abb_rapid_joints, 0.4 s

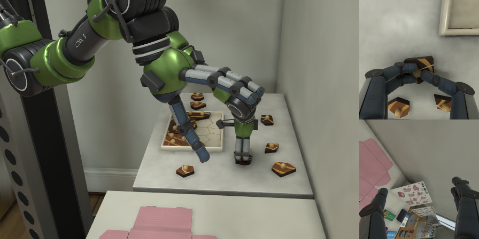R joints 1 34 92 0 -108 -1, 775 -233 418, 85 -1 -53, 53 1 85, 126, tips 0 -75 146, 12 74 147, -12 74 147. L joints -2 30 36 -35 -84 -57, 577 261 10, 1 -3 -100, -37 93 -3, 5, tips 0 11 128, 12 -12 130, -12 -11 130. Torso joints 796. Base. Camera 1006 -660 687, -52 71 -47, 82 57 -4
T_ROB_R: MoveAbsJ [1.0,33.8,92.3,-0.3,-108.0,-1.0], vmax, fine, tool0;
T_ROB_R: g_MoveTo 126.1;
T_ROB_R: Set_thumb [0.0,-74.9,145.6];
T_ROB_R: Set_index [11.5,73.7,146.7];
T_ROB_R: Set_middle [-11.5,73.7,146.7];
T_ROB_L: MoveAbsJ [-2.1,30.0,35.9,-34.6,-84.3,-56.9], vmax, fine, tool0;
T_ROB_L: g_MoveTo 5.1;
T_ROB_L: Set_thumb [0.0,10.9,127.7];
T_ROB_L: Set_index [11.5,-11.7,130.2];
T_ROB_L: Set_middle [-11.5,-10.9,129.8];
Set_torso [795.6];
Set_base [0.0,0.0,0.0];

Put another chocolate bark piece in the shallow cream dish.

T_ROB_R: MoveAbsJ [1.0,33.7,92.4,-0.3,-108.0,-1.0], vmax, fine, tool0;
T_ROB_R: Set_index [11.5,73.6,146.8];
T_ROB_R: Set_middle [-11.5,73.6,146.8];
T_ROB_L: MoveAbsJ [-1.9,24.2,50.8,-34.9,-91.0,-63.5], vmax, fine, tool0;
T_ROB_L: g_MoveTo 0.0;
T_ROB_L: Set_thumb [0.0,8.2,126.7];
T_ROB_L: Set_index [11.5,-7.7,128.6];
T_ROB_L: Set_middle [-11.5,-8.1,128.8];
Set_base [0.1,-0.1,0.0];
